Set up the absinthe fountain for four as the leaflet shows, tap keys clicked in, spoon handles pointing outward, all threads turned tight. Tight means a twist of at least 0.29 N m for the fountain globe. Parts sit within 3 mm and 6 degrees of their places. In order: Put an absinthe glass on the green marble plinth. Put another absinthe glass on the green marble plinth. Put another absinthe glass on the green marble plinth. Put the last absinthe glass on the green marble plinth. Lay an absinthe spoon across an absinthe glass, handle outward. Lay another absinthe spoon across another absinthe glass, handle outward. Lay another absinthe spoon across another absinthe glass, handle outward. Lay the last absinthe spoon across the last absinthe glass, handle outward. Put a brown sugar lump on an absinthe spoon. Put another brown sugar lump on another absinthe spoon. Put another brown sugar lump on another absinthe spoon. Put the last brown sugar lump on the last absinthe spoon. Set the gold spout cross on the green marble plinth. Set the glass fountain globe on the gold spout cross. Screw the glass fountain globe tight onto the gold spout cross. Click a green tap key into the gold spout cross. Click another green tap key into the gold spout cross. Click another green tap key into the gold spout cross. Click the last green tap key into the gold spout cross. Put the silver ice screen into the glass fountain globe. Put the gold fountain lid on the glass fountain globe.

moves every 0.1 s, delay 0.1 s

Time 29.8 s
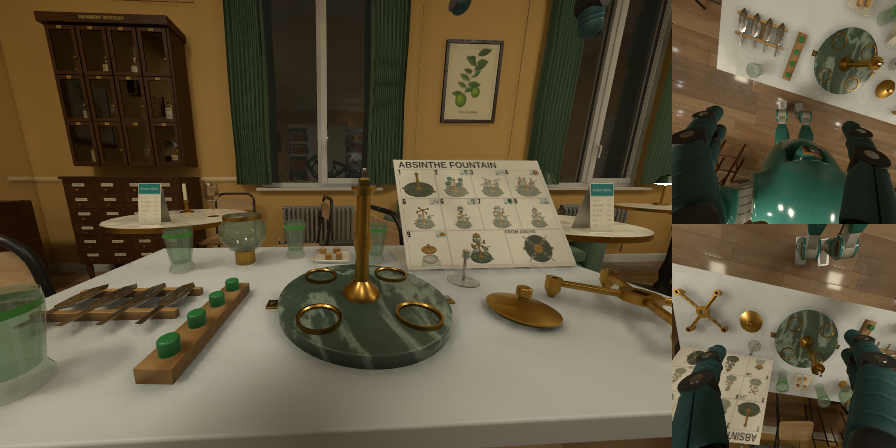C510 R544462308500600500405500470126t500425646i512574647m488574647e610432290 L449436300500600500596500530126t500575645i512426647m488426647e405408248 E483511

hold
R500497500 L500497499e498502504
R500490499e499498505 L501489498501500500500e497502509
R500482498501500500500e498495508 L500481498e498497511
R501476499e497490507 L500475499e502488506
R501473499501500500500e496486505 L501473498501500501500e505480499
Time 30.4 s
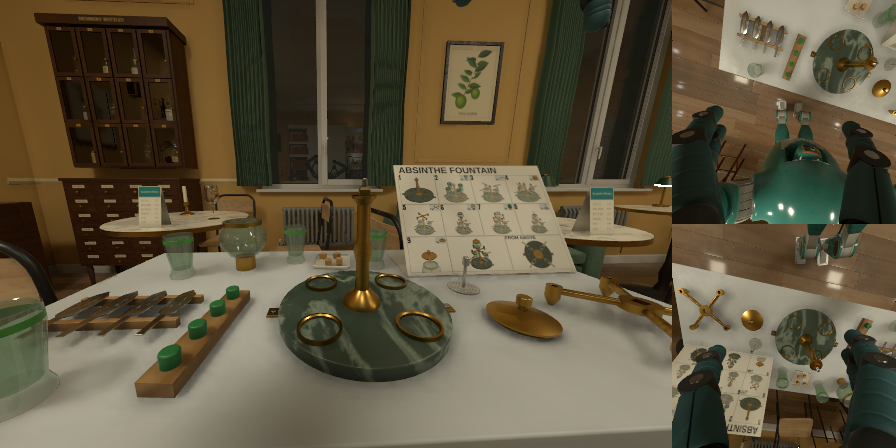C510 R544461306500600501405500470126t500425646i512574647m488574647e610435291 L450434298500600501596500529126t500575645i512426647m488426647e405412250 E483511

R500475498e497485503 L501475498e505477495
R500479499e499483500 L501478498e504478495
R500480500500500500500e499482498 L500480499e503479496
R500480500e499482498 L500480500e504479495
R500480500e498483498 L500480501e506479495
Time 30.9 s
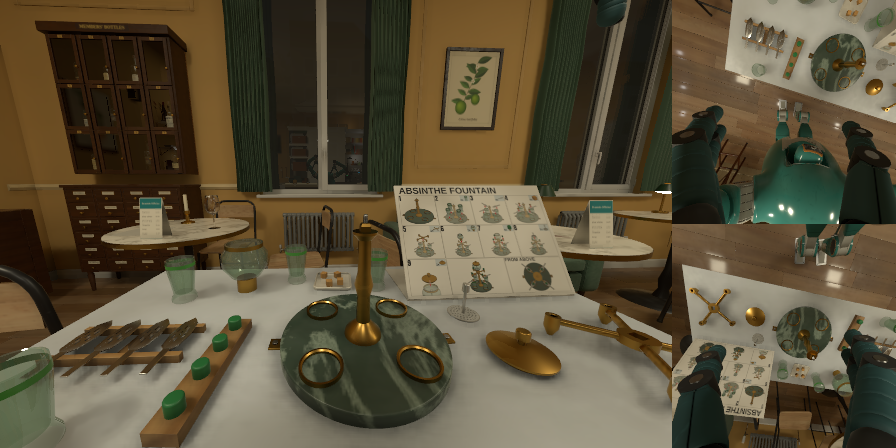C510 R545463304500600502405500470126t500425646i512574647m488574647e609440290 L451435296499600502596500530126t500575645i512426647m488426647e408414246 E483511

R499485501e498484497 L500485503e506482495
R499493503499500500500e499486495 L498494505499500499500e504487496
R499502504498500499500 L498503506498500499500
R499505503 L498506505
hold
